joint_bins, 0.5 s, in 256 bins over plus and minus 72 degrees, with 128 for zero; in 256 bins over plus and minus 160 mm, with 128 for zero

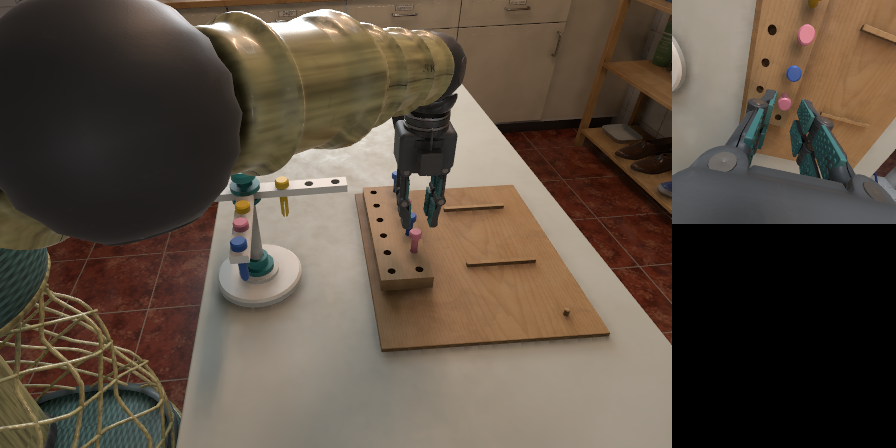R joints 111 22 64 89 -70 -74 -28, 804 -5 120, 0 -1 -100, 100 -4 0, 30. Torso joints 589. Base. Camera 624 -602 573, 6 78 -62, 99 -10 -2

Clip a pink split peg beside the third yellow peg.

127 128 127 127 128 129 127 69 128 128 128 128
